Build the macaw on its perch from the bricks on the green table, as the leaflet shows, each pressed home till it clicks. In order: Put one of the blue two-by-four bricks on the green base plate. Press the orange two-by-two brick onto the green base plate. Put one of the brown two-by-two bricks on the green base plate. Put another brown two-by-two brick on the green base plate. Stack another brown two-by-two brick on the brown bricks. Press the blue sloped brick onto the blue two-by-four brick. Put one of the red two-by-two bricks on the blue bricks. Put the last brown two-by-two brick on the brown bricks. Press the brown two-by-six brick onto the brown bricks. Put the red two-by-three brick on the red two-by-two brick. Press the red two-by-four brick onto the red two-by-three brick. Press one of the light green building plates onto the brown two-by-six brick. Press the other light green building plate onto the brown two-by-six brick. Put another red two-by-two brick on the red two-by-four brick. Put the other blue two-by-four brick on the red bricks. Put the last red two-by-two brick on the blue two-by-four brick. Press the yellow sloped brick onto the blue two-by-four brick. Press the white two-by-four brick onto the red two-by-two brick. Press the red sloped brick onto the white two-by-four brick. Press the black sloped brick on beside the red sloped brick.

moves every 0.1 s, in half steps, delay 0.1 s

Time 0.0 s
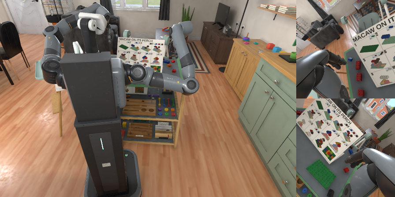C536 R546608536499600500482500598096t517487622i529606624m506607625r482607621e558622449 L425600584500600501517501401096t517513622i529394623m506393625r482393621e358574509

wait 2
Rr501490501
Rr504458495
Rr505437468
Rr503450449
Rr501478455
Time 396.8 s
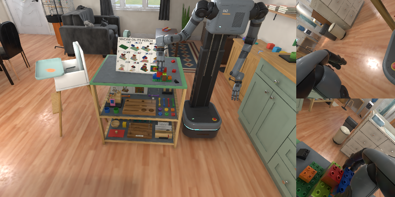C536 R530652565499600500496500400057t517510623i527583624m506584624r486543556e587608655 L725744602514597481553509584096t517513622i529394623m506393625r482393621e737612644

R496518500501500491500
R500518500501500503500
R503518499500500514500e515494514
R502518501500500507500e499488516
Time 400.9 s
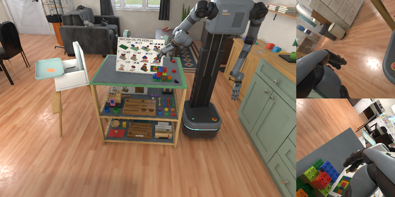C536 R538637571500598520400500497077t517500623i528593625m506594625r487540567e570603650 L724744601514597481553509584096t517513622i529394623m506393625r482393621e737612644

R582542549480540513500e591508543
R580546550480536506500e608504542
R572556555482532503500e587484550
R551566565487524499500e555460556
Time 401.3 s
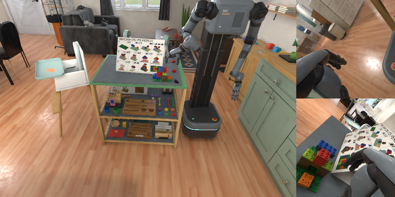C536 R555647581494600506404493526077t517500623i528593625m506594625r487540567e590604661 L724744601514597481553509584096t517513622i529394623m506393625r482393621e737612644

R528572572492518495500e536450556
R513562565495512492500e516452546
R509546553497508493500e509462534
R505530536499506494500e510476522
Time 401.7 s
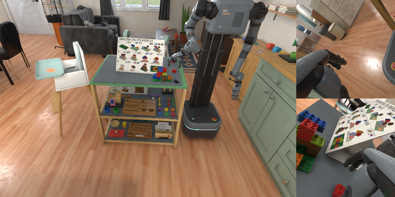C536 R561661595498600500407498538077t517500623i528593625m506594625r487540567e598595672 L724744602514597481553509584096t517513622i529394623m506393625r482393621e737612644

R505516522
R503506511
hold
hold
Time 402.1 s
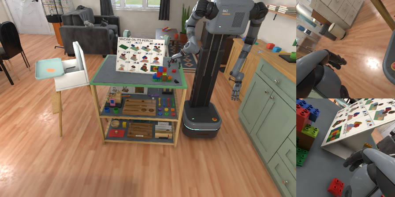C536 R562664600500600500408500540077t517500623i528593625m506594625r487540567e600591675 L725744601514597481553509584096t517513622i529394623m506393625r482393621e737612644

R498500499
hold
hold
R501508498t500506500i499494500m500495500
R501518498500498500500t500512500i499488500m500489500
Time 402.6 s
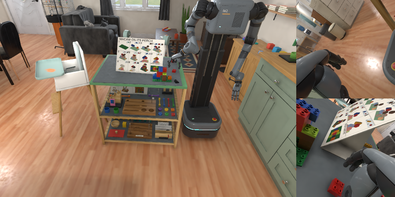C536 R562664600500600500408500540076t517500623i528593625m506593625r487540567e600591675 L725744601514597481553509584096t517513622i529394623m506393625r482393621e737612644

R501530498t500512500i499488500m500488500
R501534498t500501500i500499500m500499500
R500532500t501508500i500496500m500496499r500500499
R502526501t500501500i500497500m500497500r500501500
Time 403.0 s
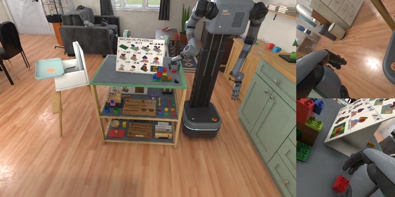C536 R562670599500600500408500539057t517510624i527583625m506584625r487540567e600593674 L724744601514597481553509584096t517513622i529394623m506393625r482393621e737612644

Rt500504500i500496500m500495500r500500501
R500504500t500506500i500497500m500497500r500500501
Rt501517498i499492499m500493499r500500497
Rt500501500i500499500m500499500r500500499
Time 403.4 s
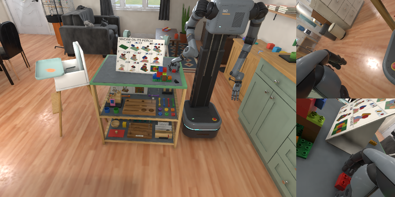C536 R562673600500600500408500539045t517517624i526578625m506579624r487540567e600594673 L724744601514597481553509584096t517513622i529394623m506393625r482393621e737612644

Rt500498500i500499500m500499500
Rt499501501i500496501m500496501r500500502
Rt500503500i500496500r500500501
Rt500504500i500495500m500495500
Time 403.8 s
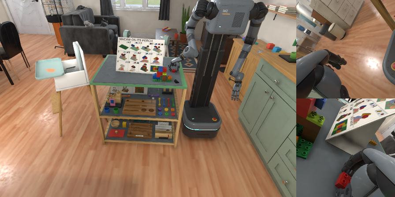C536 R562673600500600500408500539036t517521624i526573625m506574625r487540566e600594673 L724744601514597481553509584096t517513622i529394623m506393625r482393621e737612644

Rt500505500i499494500m500494500
Rt500504500m500494500
Rt500499500i500499500m500495500
Rt501511497i500494498m500495498r500500499
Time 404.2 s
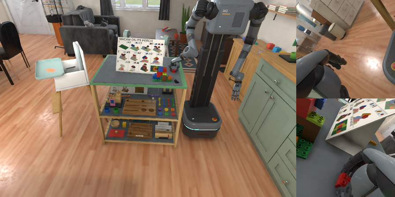C536 R562673600500600500408500539029t517524624i525569625m506569625r487540567e600594673 L724744601514597481553509584096t517513622i529394623m506393625r482393621e737612644

Rt502523494i499489497m500491496r500500497
Rt503533488i499485495m500487494
Rt503531489r500500497
Rt504531489i499483495m500485494r500500497
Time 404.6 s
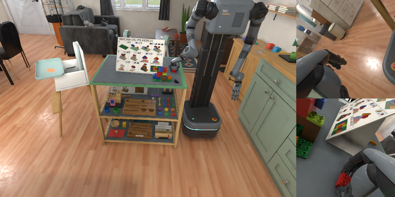C536 R562673600500600500408500539025t516526623i525568625m506568625r487540564e600594673 L724744601514597481553509584096t517513622i529394623m506393625r482393621e737612644

Rr500500497
Rr500500497
hold
Rr500501497
hold
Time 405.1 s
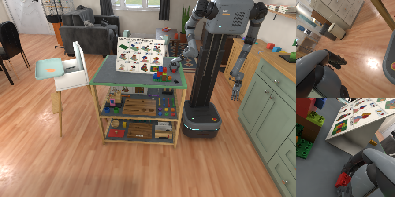C536 R562673600500600500408500539025t516526623i525568625m506568625r487540560e600594673 L724744601514597481553509584096t517513622i529394623m506393625r482393621e737612644

hold
Rr500501499
hold
R500498500
R500486500e495494504
R499472497500498500500e493490507
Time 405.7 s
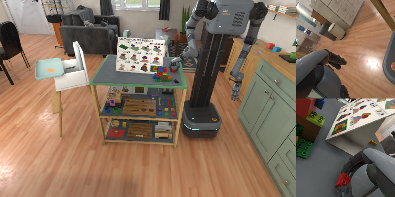C536 R562673600500600500408500539025t516526623i525568625m506568625r487542557e600594673 L724744601514597481553509584096t517513622i529394623m506393625r482393621e737612644

R500458488501492498500e489490507
R502452475504482498500e480494502
R501460449508464498500e456508487
R500474425513448499500e434520470
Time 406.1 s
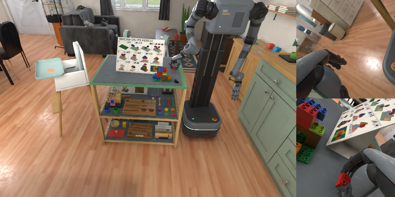C536 R562665597501600501405500533025t516526623i525568625m506568625r487542557e597592674 L725744601514597481553509584096t517513622i529394623m506393625r482393621e737612644

R499480415514440500500e425524458
R499478415515440502500e425520453
R498472413516440505500e426518449
R494466416517442506500e427514443
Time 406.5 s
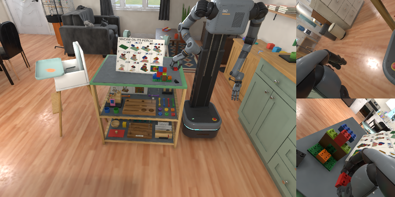C536 R562659580497599512400498491025t516526623i525568625m506568625r487542557e582596666 L724744601514597481553509584096t517513622i529394623m506393625r482393621e737612644

R488462417516446508500e430508442
R478458418515450507500e434504440
R461452419513458501500e440500441
R445448425509470494500e450496448
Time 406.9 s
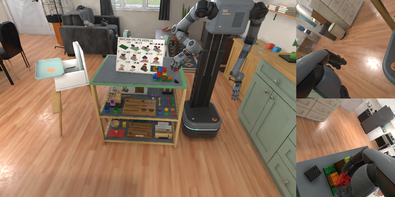C536 R559651563485597520413497451025t516526623i525567625m506568625r487542557e567599653 L724744601514597481553509584096t517513622i529394623m506393625r482393621e737612644

R426450444500486477500
R418458472496498462500
R428468514494486454500
R442478547491466454500
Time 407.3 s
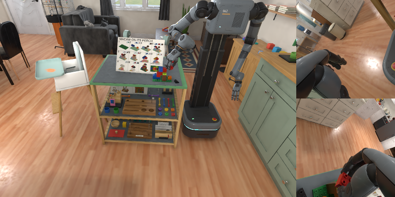C536 R545641551498598522421511440025t516526623i525567625m506568625r487542557e559598646 L724744601514597481553509584096t517513622i529394623m506393625r482393621e737612644

R466480566489448469500t506531489r500501499
R484478568486438484500
R499486551482434496500e534452571
R507500530478434505500e547486546
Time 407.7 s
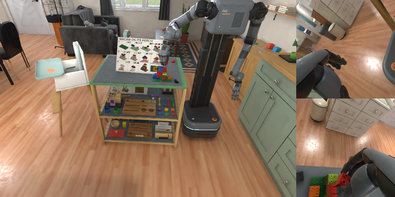C536 R537636562515597517451523416025t518525623i525568625m506567624r486543556e563587662 L724744601514597481553509584096t517513622i529394623m506393625r482393621e737612644

R507512511476444511500e544504528
R504516500480458513500e538514514
R501514498485474512500e530520505
R501510498490484508500e523518500
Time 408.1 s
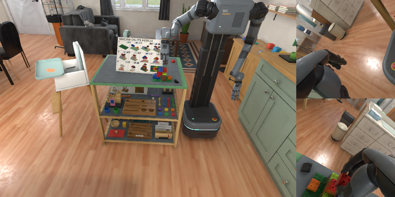C536 R538638565504600505488505401025t518525624i525568625m506567624r486543556e572586669 L725744601514597481553509584096t517513622i529394623m506393625r482393621e737612644

Re513510499
hold
Rt503531489
hold
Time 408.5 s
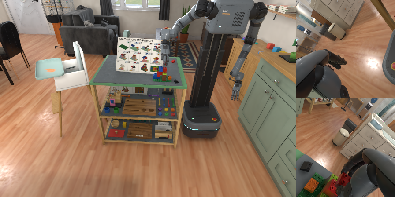C536 R538639565500600500495500400025t518525624i525568625m506567624r486543556e575588669 L725744602514597481553509584096t517513622i529394623m506393625r482393621e737612644

R500502500498498499500
R500514500499496497500
R500526500500494496500
R499532497500494496500
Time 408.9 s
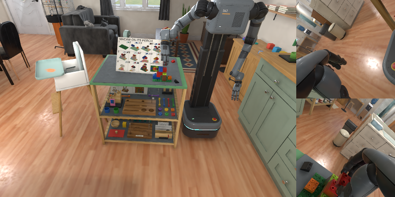C536 R538640565501600500496500400025t517525624i525568625m506567624r486543556e575588669 L724744601514597481553509584096t517513622i529394623m506393625r482393621e737612644

R498530499499496497500
R500524504
R501514506
R497504498
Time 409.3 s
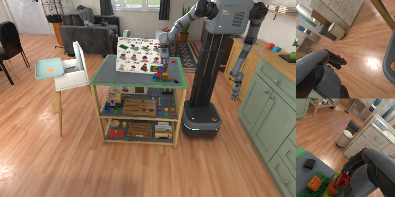C536 R538646565503600500499500400025t517525624i525567625m506567624r486543556e574589668 L724744601514597481553509584096t517513622i529394623m506393625r482393621e737612644

R494502491
R499504494
R506506501
R507504507
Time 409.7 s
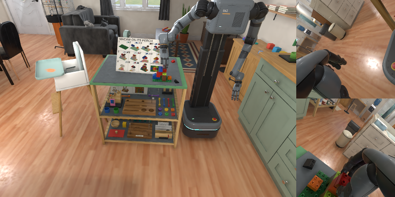C536 R537646564503600500499500400025t518525624i525567625m506567624r486543556e574590667 L725744602514597481553509584096t517513622i529394623m506393625r482393621e737612644

R507500507
R501504503
R494506499
R491504499
